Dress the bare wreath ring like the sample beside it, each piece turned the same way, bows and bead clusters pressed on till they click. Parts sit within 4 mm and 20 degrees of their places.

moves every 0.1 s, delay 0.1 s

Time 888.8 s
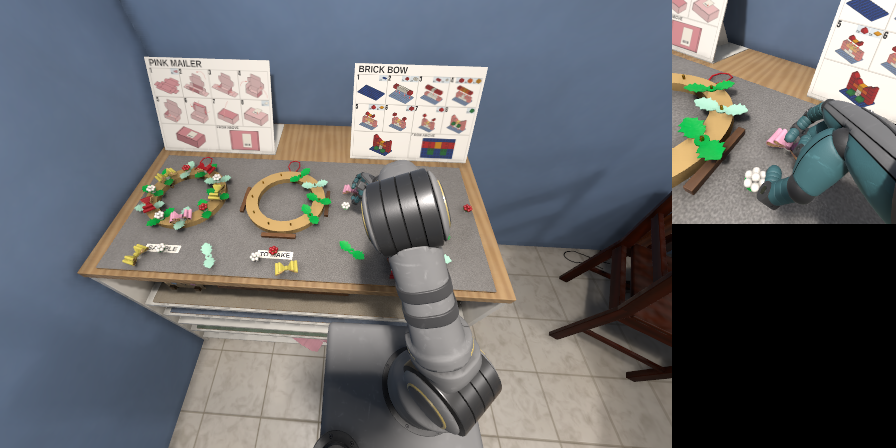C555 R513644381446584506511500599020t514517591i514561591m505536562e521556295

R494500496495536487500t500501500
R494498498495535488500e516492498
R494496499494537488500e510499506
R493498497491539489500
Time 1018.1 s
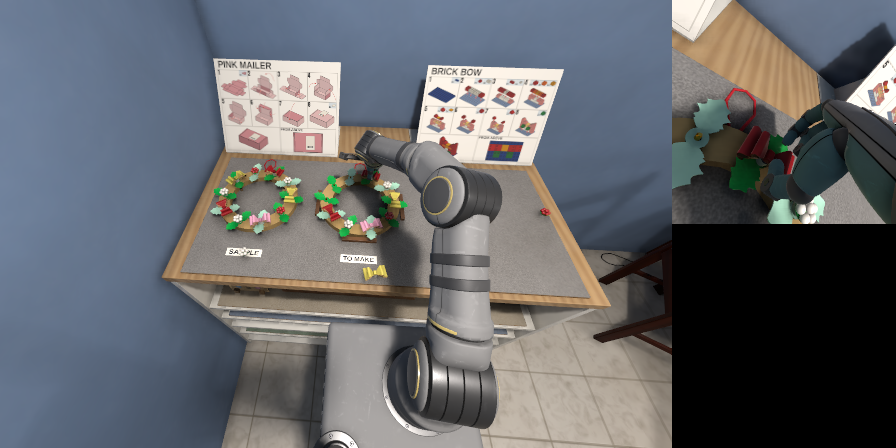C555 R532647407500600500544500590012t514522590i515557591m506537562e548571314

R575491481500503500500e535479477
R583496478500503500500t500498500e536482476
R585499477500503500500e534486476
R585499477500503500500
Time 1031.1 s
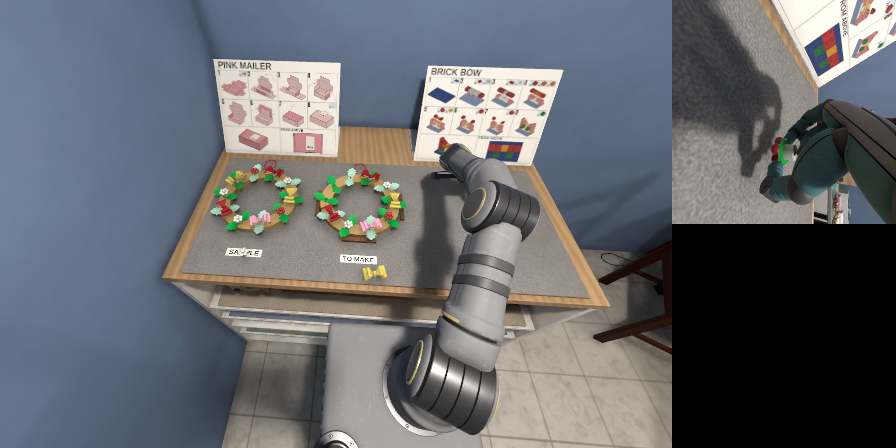C555 R613654389535587465570500571013t514521591i514556591m505538554e567581314

R501480496514501514500t500500499
R500481494520501520500t500501500e520470469
R499484492525502524500
R498487490527502526500
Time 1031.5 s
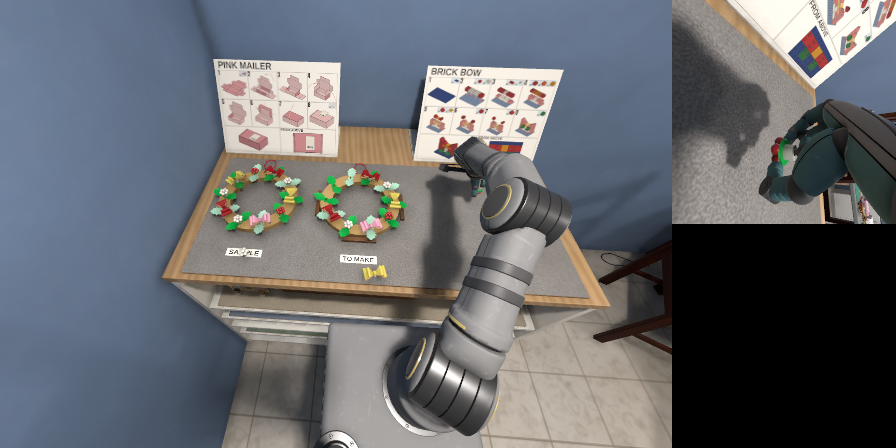C555 R613648388521595479571500570013t514520590i514556591m505537556e570573309

R498491489529502528500
R498496489529501528500m500500501
R498499488530501528500t500502499i501496499
R497501489530501528500m500500499
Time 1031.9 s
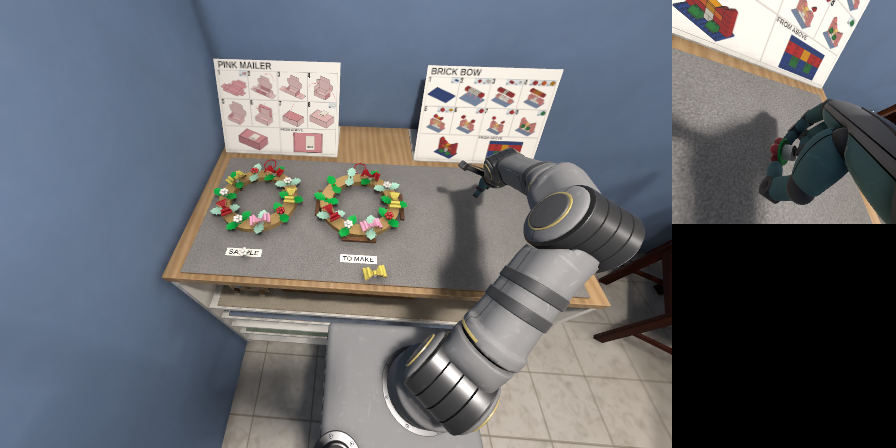C555 R611646386492599509572500569013t514521591i514556591m505537557e577565296

R497504488530502528500t500503499i501495499
R497506489530502528500
R498510490530502528500m500501498
R498513491529501527500
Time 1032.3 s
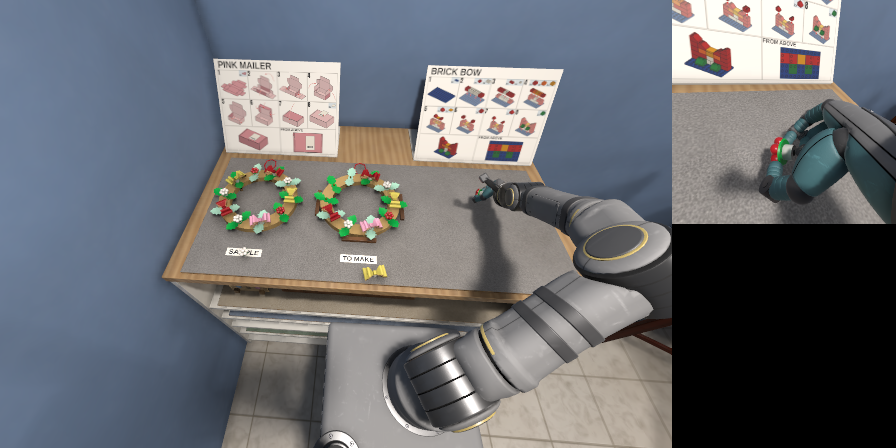C555 R608647383464585539573500568013t514521591i515555592m505537556e588566283

R500515493527501524500
R501515495524501520500
R501510497517502514500
R501506499
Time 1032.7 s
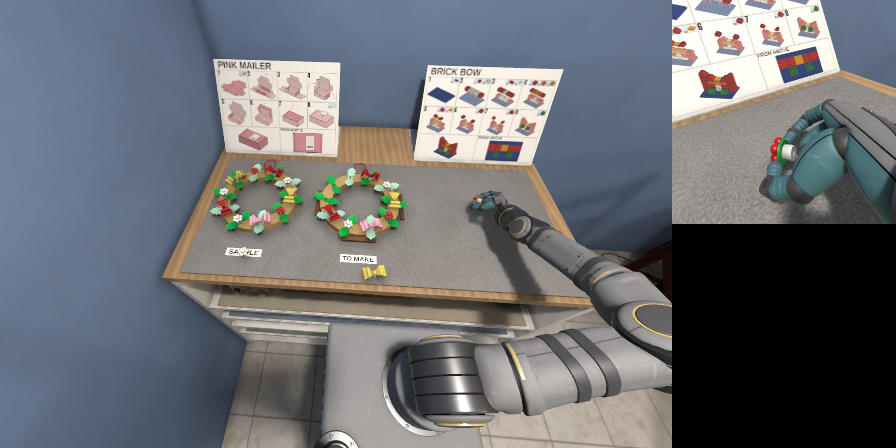C555 R607651382445559560574500567013t514521591i515555592m505538554e605587267

hold
Rt499501499i500497499m500499501
Rm500499502
hold
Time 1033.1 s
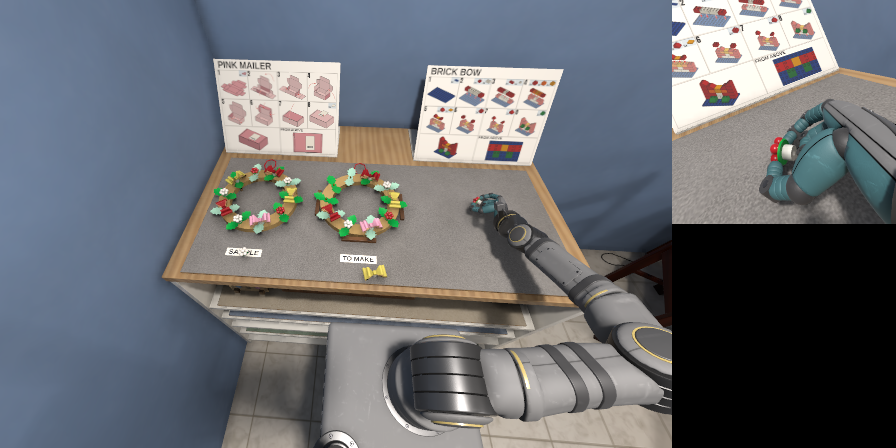C555 R608652382444553564575500566013t514521591i514556592m505537555e608597263

Rt500501499m500500502
hold
R499500501
hold
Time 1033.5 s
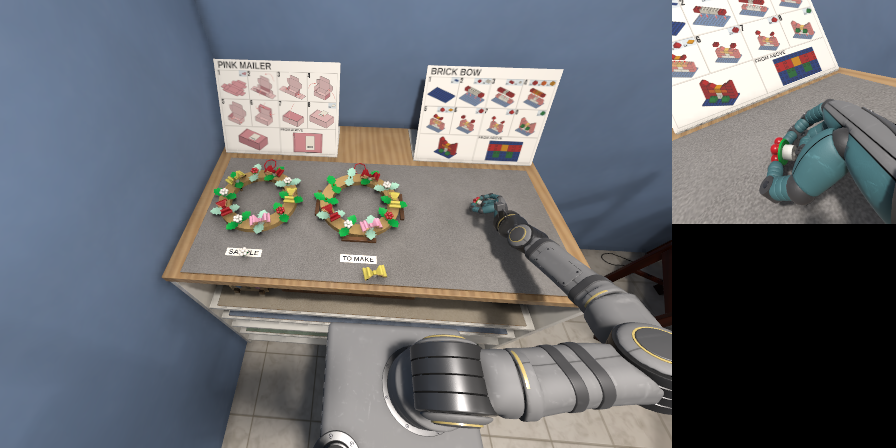C555 R608652382443553564575500566013t514521591i514556592m505537557e608597263

hold
hold
R499506501
R499512500
R499514500
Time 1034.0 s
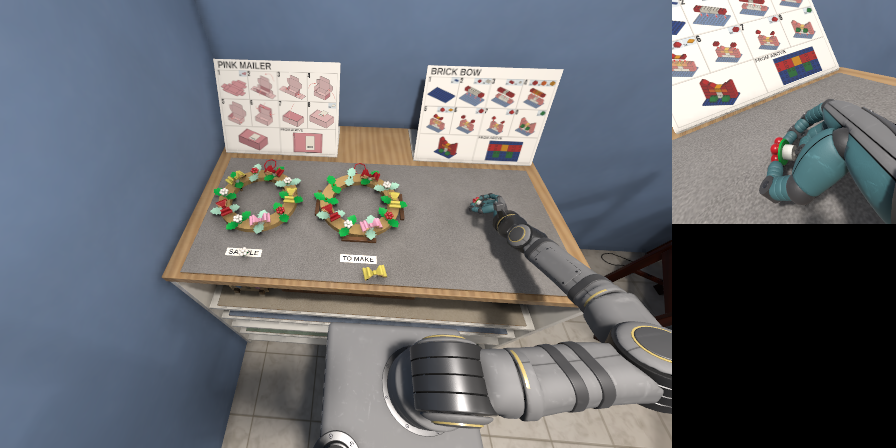C555 R607652382443553564575500566013t514521591i514556592m505537557e608597263

R500513500
Ri500499500
Rt500499500i500501500
Rt500498500i500501500
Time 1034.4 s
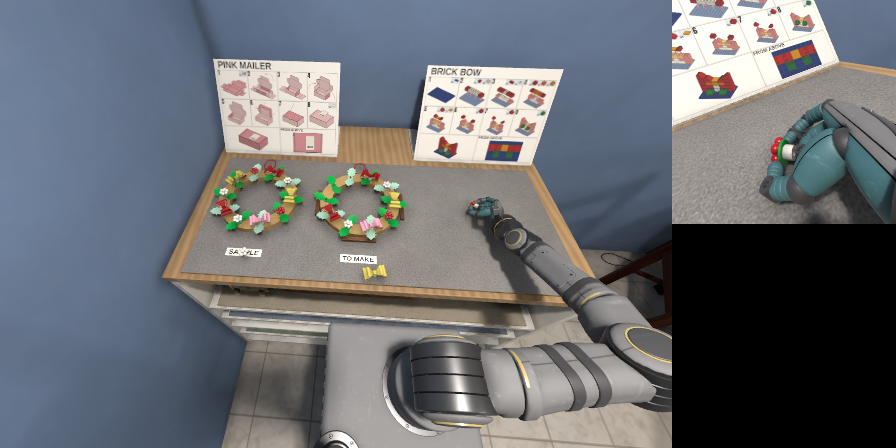C555 R607656382443553563575500567013t514521591i514556592m505537557e608600263

Rt500497500i500502499
Rt500497500i500502500
Rt499494500i499507500m500500501
Rt499492500i499510499m500500503
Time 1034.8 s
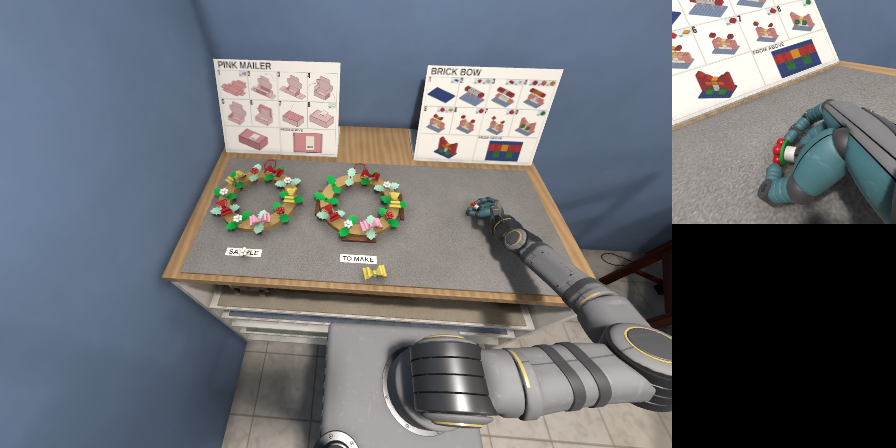C555 R607656382443553563575500567017t514518591i514558592m505537557e608600263

Rt498494500i499508499m500500504
Rt499497500m500500504
Rt500499500
hold
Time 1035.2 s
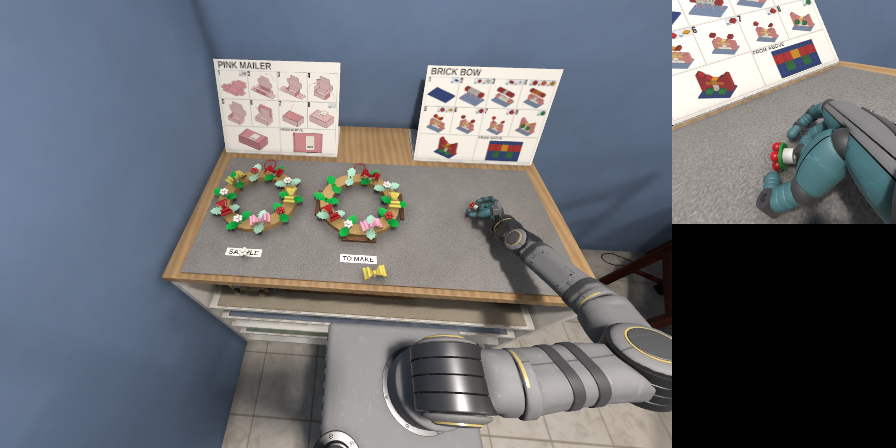C555 R607656382443553563575500566029t512511591i513567591m505537561e608600263

Rm500500501
hold
R500499500
R502497498
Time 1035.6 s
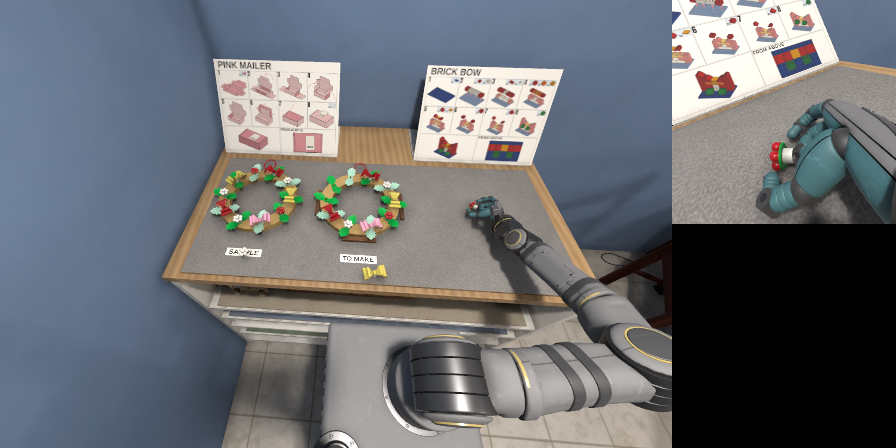C555 R607656382443553563575500566029t513511591i513568591m505537562e608600263

R504494496
R507490492
R510484489
R513475486
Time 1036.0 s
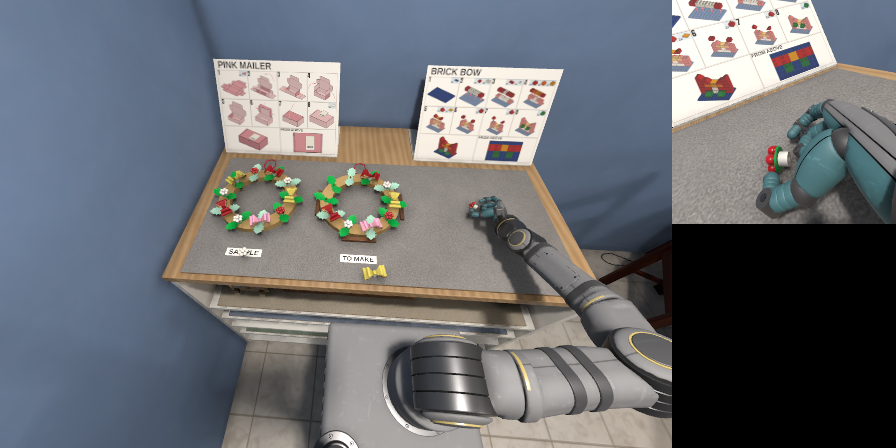C555 R609654380444553564575500566029t513511591i513568591m505537562e608600262

R514468484
R511473487
hold
R502494498500499500500
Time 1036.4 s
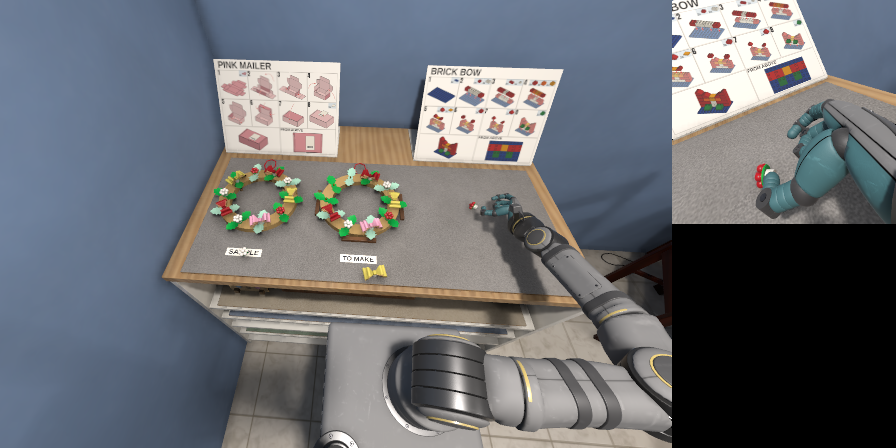C554 R613646376444553564575500566029t513511591i513568591m505537562e608599255

hold
hold
hold
hold
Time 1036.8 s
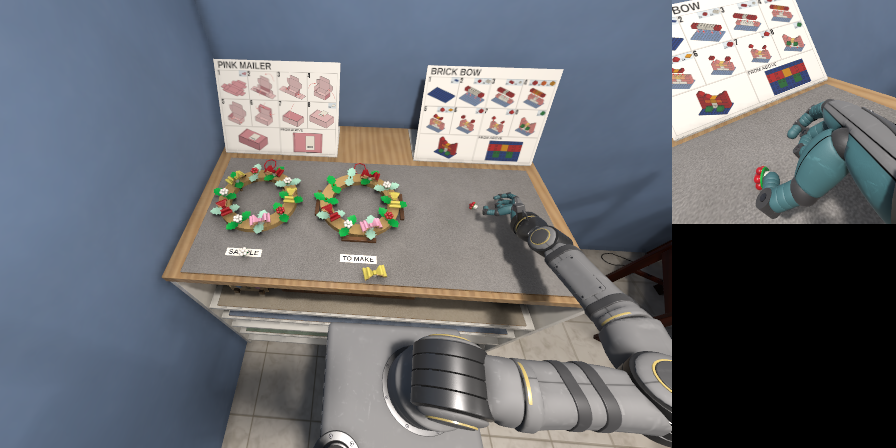C555 R613645375443553563574500567029t513511591i513568591m505537562e608599254

R498499502493499494500t501503500
R497498503486498487500t500503500i500497500m500500499e490450524
R495497505478497480500t500502500i500498500m499500500
R494496506474496475500
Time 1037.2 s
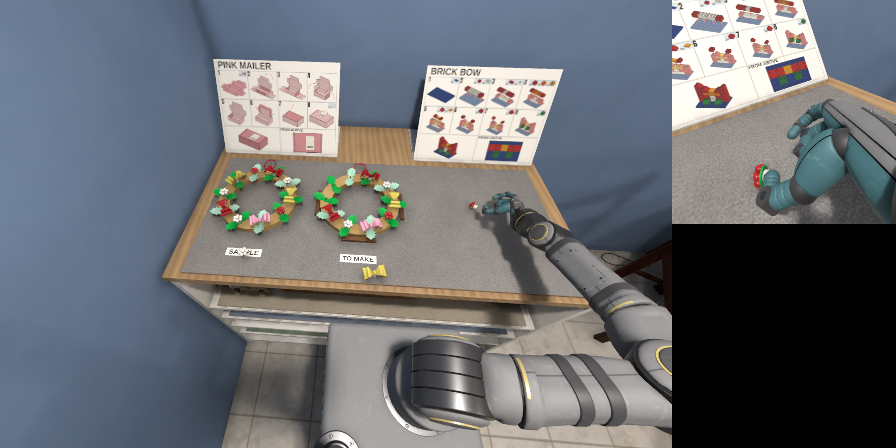C554 R613645376447562558573500568026t513513591i513566591m505537562e607593256

R494495507471496472500t500503499i500497499m500500498
R494494507470496470500t500501500i500499500m501500500
R494493507470496469500t500502500i500497500m501500499
R494493508471496469500t501500500i500500501m500500501
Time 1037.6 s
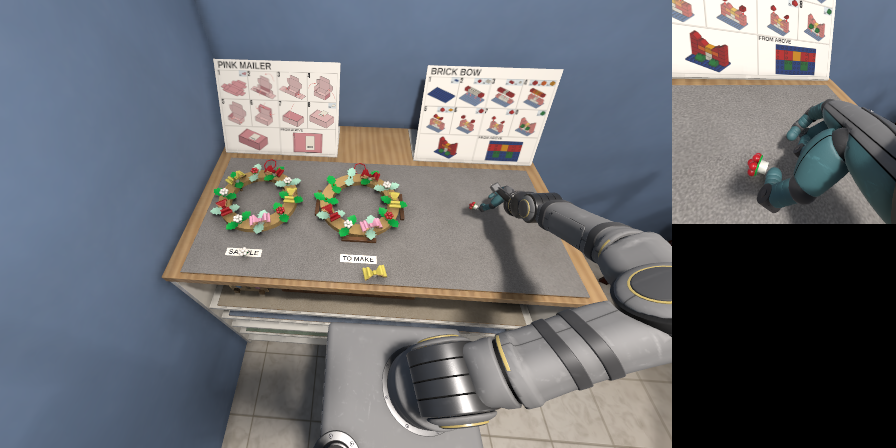C555 R611646376467589531570501572023t513515590i513564591m505537561e596570272

R493495508471495469500i500498500e462483542
R493497508471495468500t500502499i500497499m500500498e469493540
R492499507472495467500t500499500i500501500m500500501e473501539
R492500507472496467500t500499500i500501500
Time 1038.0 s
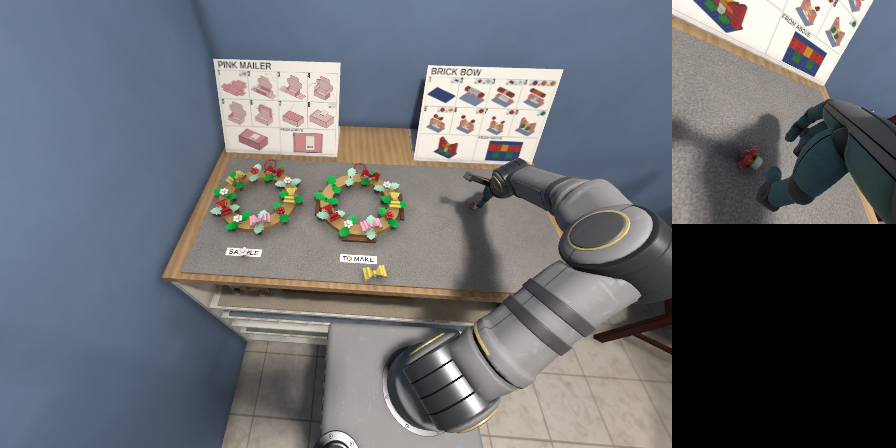C555 R610646378499600500566501575021t513516590i514562591m505537561e583562286

R492502507473496467500
R492503506474496468500
R493506505476496471500
R494506504480496474500
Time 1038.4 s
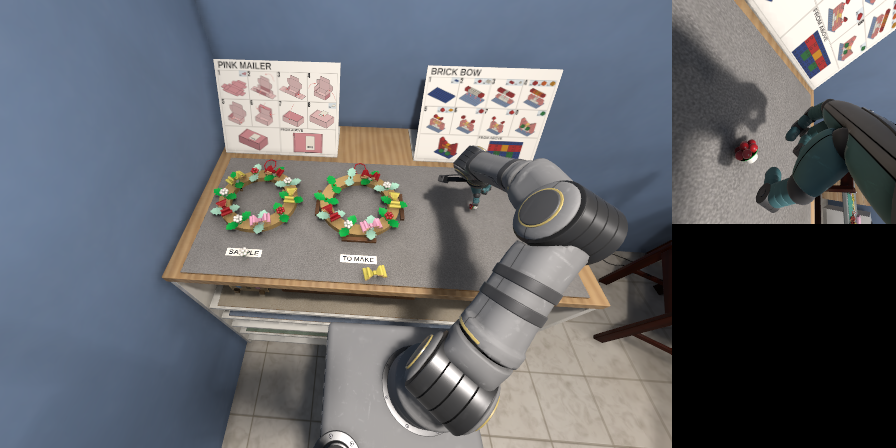C555 R609646379534590473562500578023t514515590i514563591m505537562e575565299

R496505503486497482500
hold
R499501500
hold
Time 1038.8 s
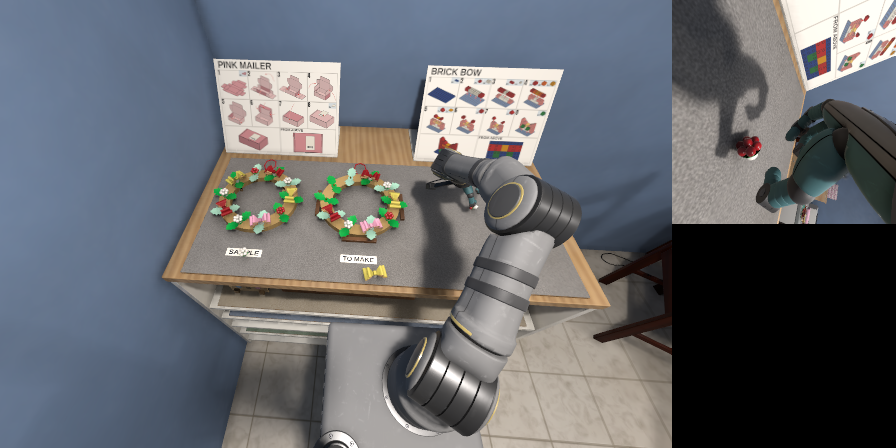C555 R608647379551577462560500580023t514515590i514563591m505537562e570570306

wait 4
R501500499
hold
hold
R501500500
hold
hold
R500510500500505500500
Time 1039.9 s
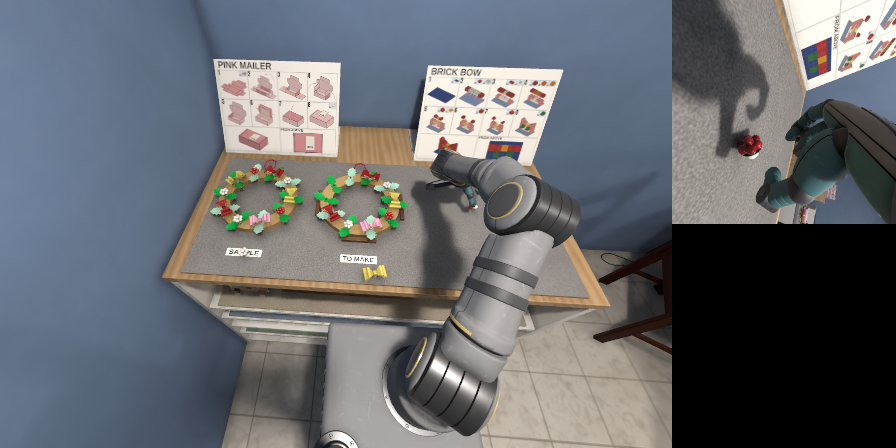C555 R609647379552577461560500580023t514515590i514563591m505537562e570570307

R500520500500509500500
R500525501500509500500
R500523501
R500518500
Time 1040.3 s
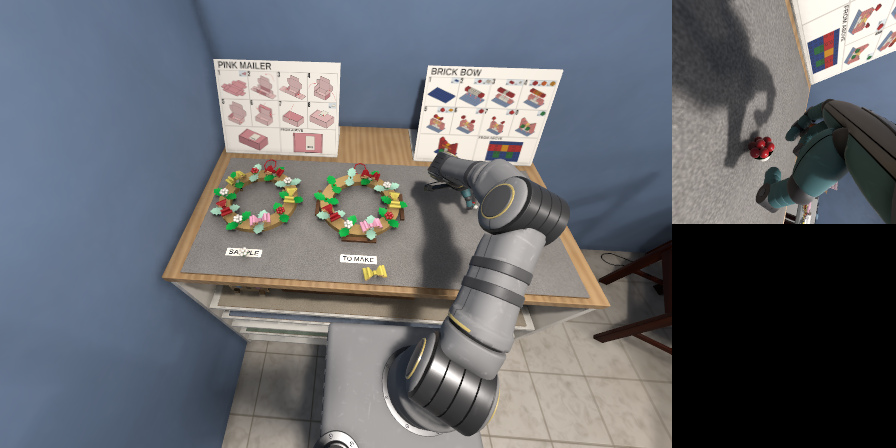C555 R608652379549577458565500576023t514515590i514563591m505537563e569574309

R501513500
hold
hold
hold
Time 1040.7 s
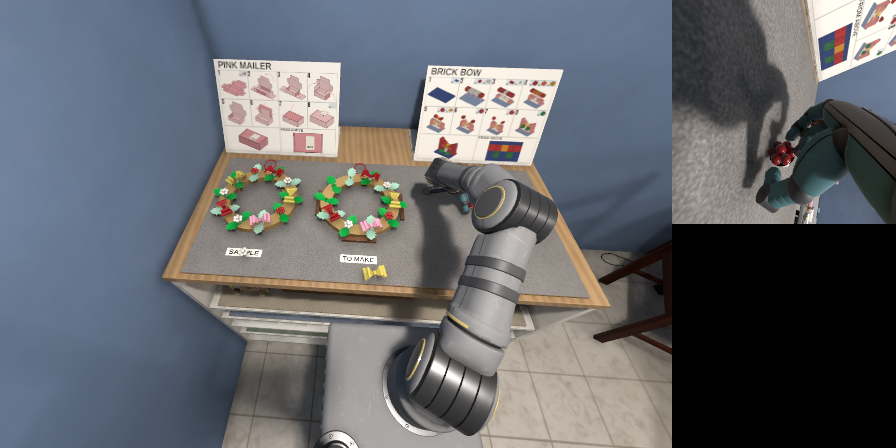C555 R609656379548577457567500574023t514515590i514563591m505537562e569577311

Rt500502500i500498500
Rt500504500i500495500
hold
Rt500503500i500495500
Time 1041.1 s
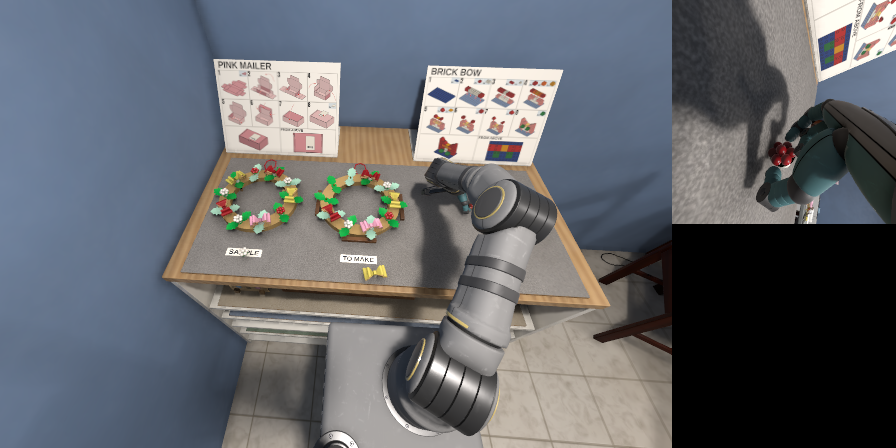C555 R609656379548577457567500575021t514516590i514561591m505537561e569577312

Rt500503500i500495500
Ri500495500
Rt501503500i500501500
Rt500501500i500499500
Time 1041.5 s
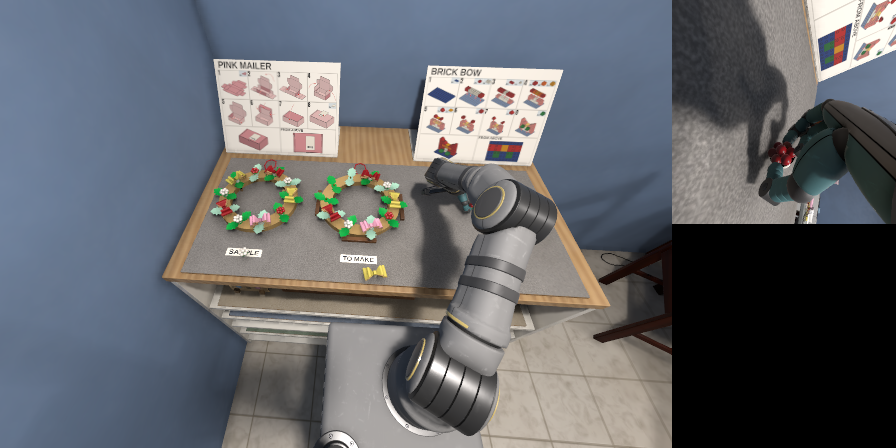C555 R609656379548577457567499575014t514520590i514556592m505537561e569577312

Ri500497499m500500501
Rt500502499i501495498m500500498
hold
Rt500503499i501495499m500500497
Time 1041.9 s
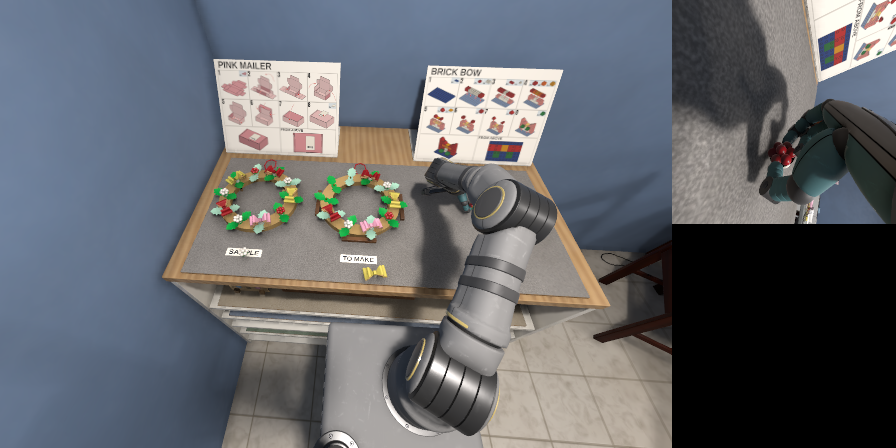C555 R609656379548577457567500575013t514521590i514556591m505537561e569577312

Rm500500497
hold
Rm500500497
hold
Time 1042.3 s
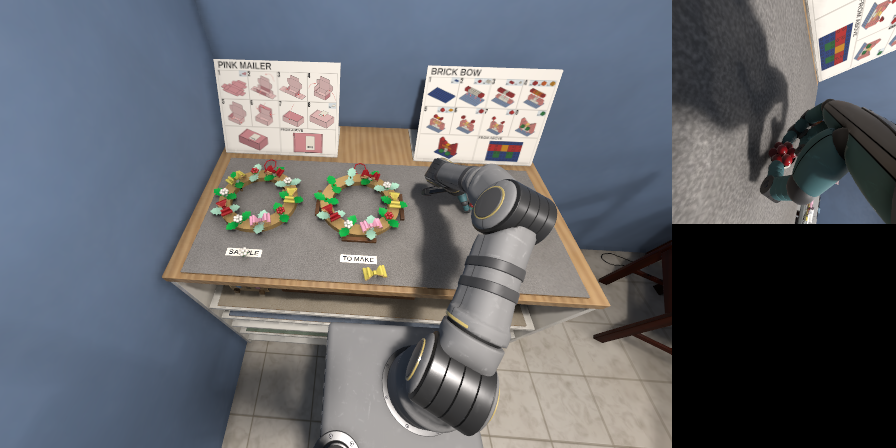C555 R609657379548577457567500575012t514521590i515556592m505537558e569577312

hold
R500497500
R500493500
R500487500e503494495
R500482500500500501500t500501499i500496498
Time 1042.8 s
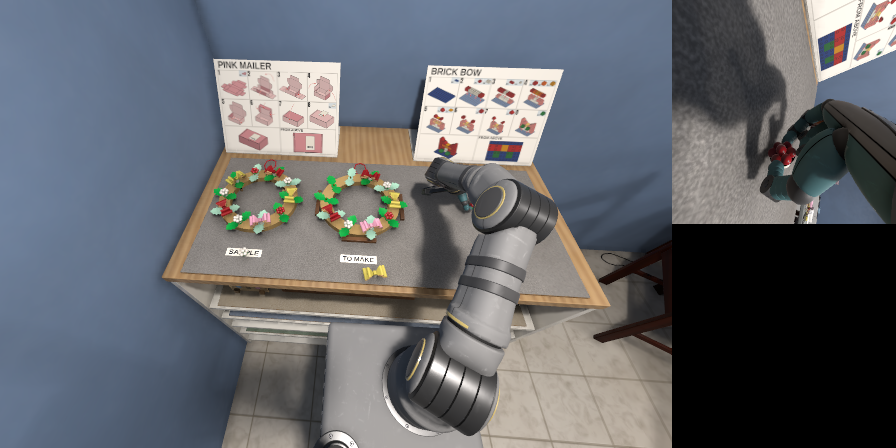C555 R609656379548577457567500575012t514522590i515556592m505537555e569577311

R501479500503500504500
R502478500507501508500m500500501
R506480501513502513500
R509483503518502519500
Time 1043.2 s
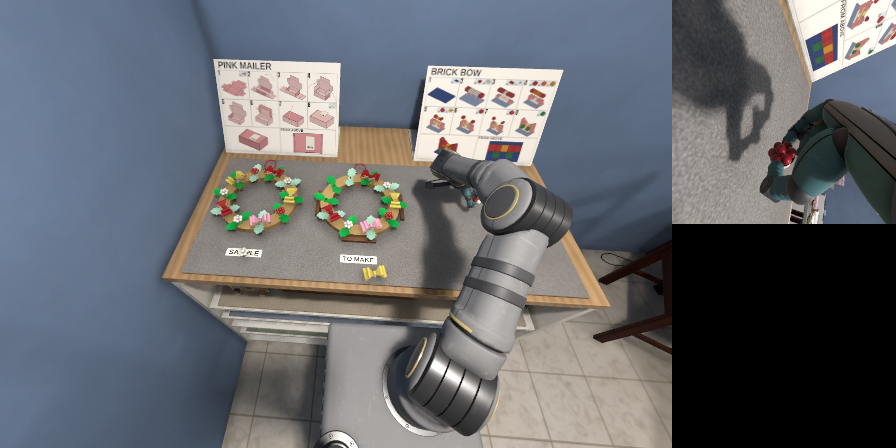C555 R609650379544580460567500574012t514522590i514556592m505537556e571574308

R512488504522502524500
R514490505525503527500
R515493505527503528500
R515495505528503528500
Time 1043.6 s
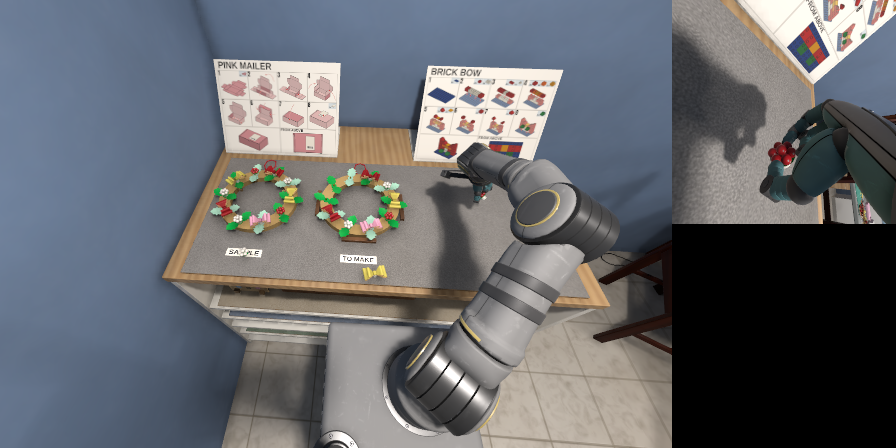C555 R611646381521596480569500572012t514521590i514556592m505537556e576568300

R515498505528503528500m500500501e531502467
R515500504528503528500e534509467
R515503504528503528500i501495498m500500499e537517467
R515504505529503527500t500502499e538525467
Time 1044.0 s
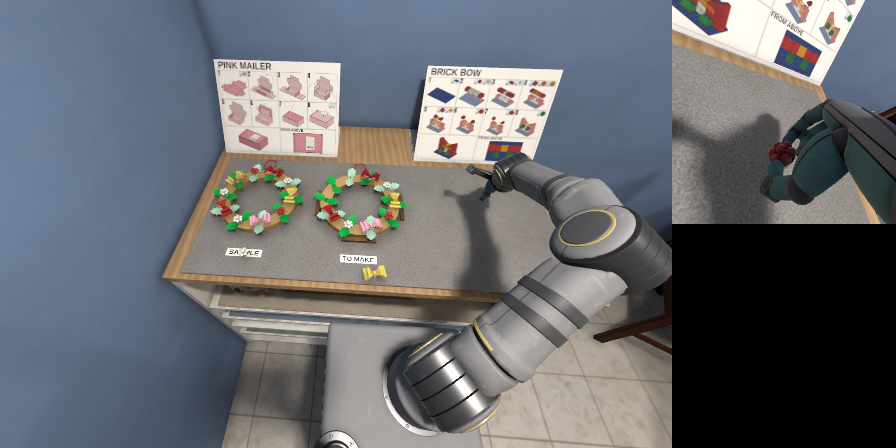C555 R615646384490599509571501570012t514521590i514556592m505537557e585567290

R514508504529503527500
R513511504528503525500m500501499
R511515503526503523500m500501499
R509517502522503519500
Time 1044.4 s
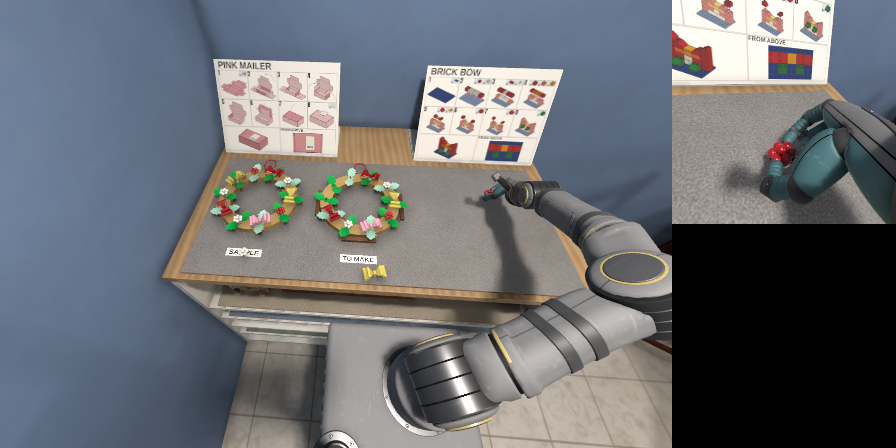C555 R617648386466587535573501569012t514522590i515556592m505537555e597577280

R506513501515502513500
R503507500509501507500t500501499i501496499
Rt500500499
R500501500i500497499m500499501
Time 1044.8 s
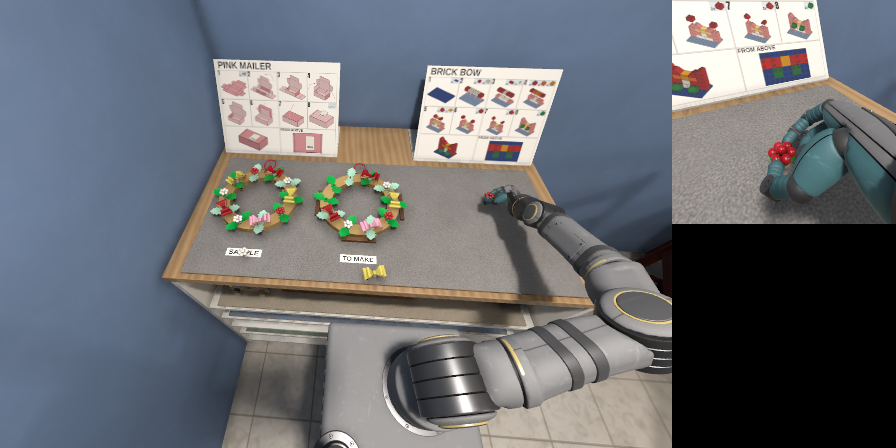C555 R619651387453571552574500567013t514522590i515556592m505538555e605591273

Rm500499502
hold
hold
R500506501
R499511501
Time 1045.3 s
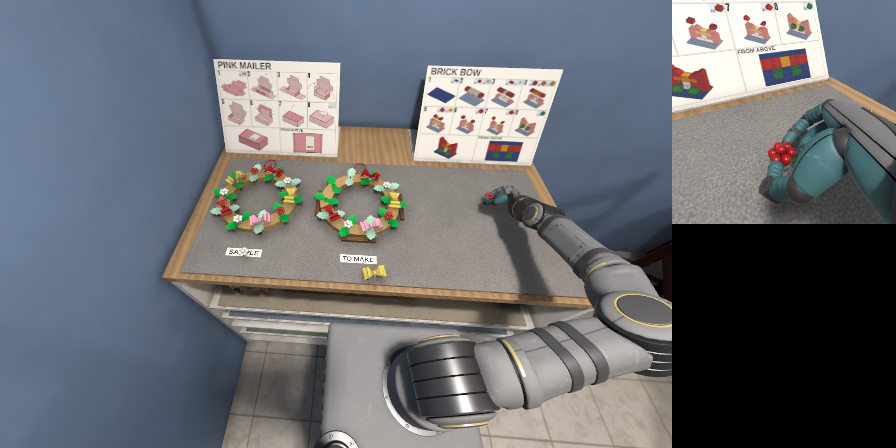C555 R620652387453571553574500567013t514521590i514556592m505537556e606592272

R499514500
R499512500t500501500
R500508500i500499500
Rt500499500i500501500
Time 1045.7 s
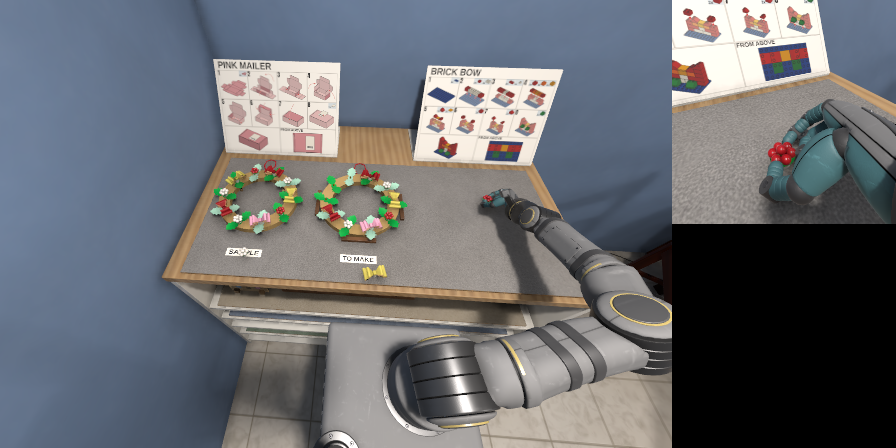C555 R619655387453571553574500567013t514521590i514556592m505537557e606594273

Rt500498500
Rt500497500i500502500
Rt500497500i500503500
Rt499494500i499507500m500500501
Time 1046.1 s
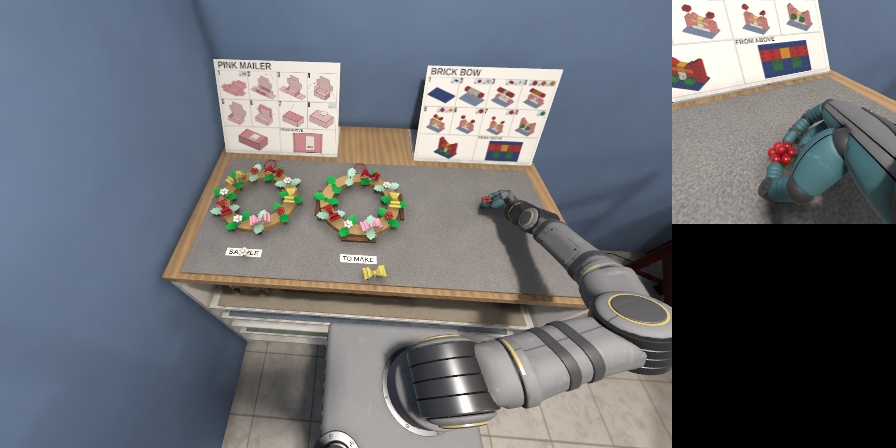C555 R620656387453571553574500567015t514519590i514557592m505537557e606595273

Rt498492500i499510499m500500503
Rt499494500m500500504
Rm500500504
Rm500500503
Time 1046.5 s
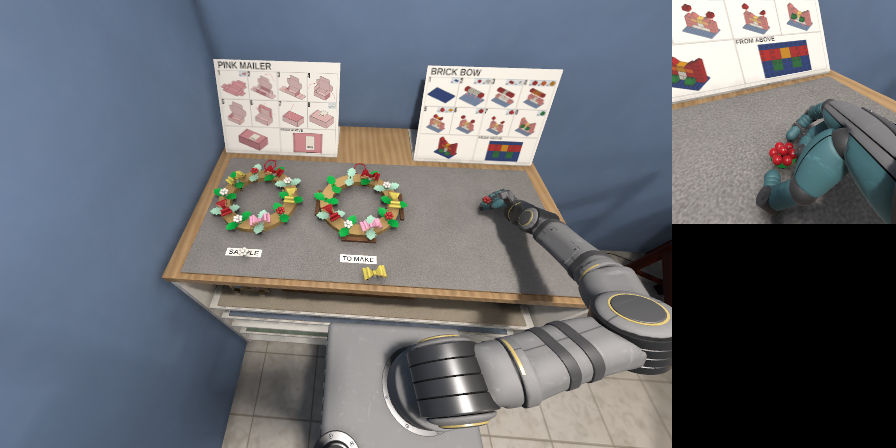C555 R619656387453571553574500567027t513512590i513566591m505537559e606595273

hold
hold
hold
R500499500
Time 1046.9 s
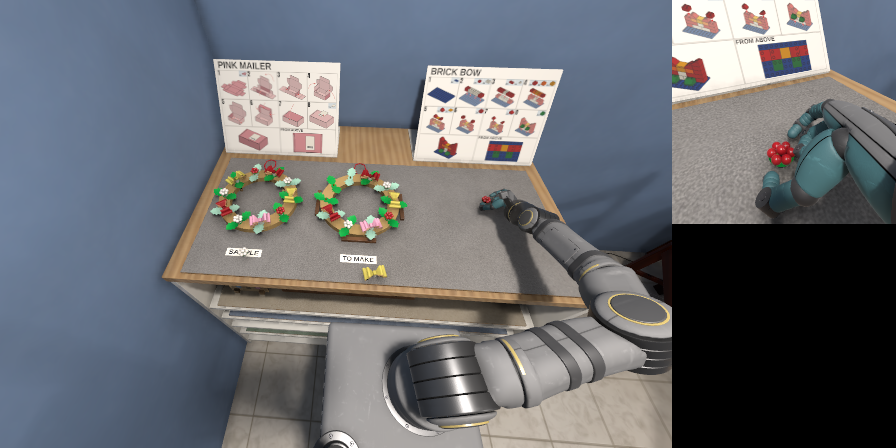C555 R620656387453571553574500567029t513511590i513568591m505537562e606595273

R501497498
R504494496
R507489492
R510484489
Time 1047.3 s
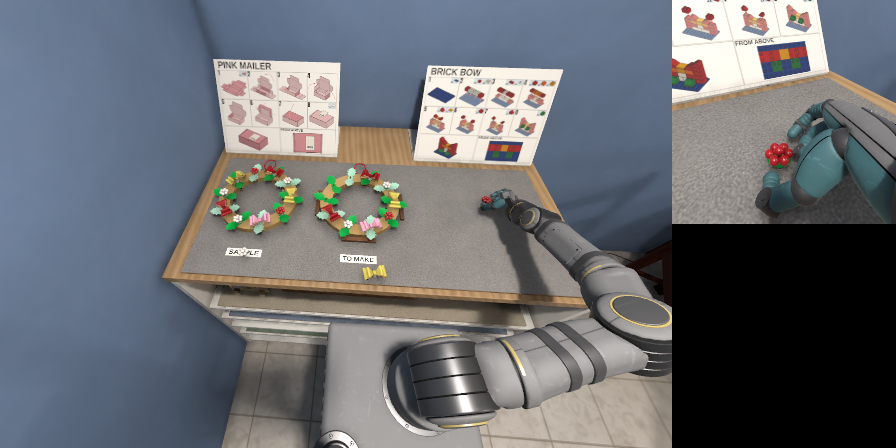C555 R620655386453571553574500567029t513511590i513568591m505537562e606594273

R513475485
R514468484
R511473487
hold
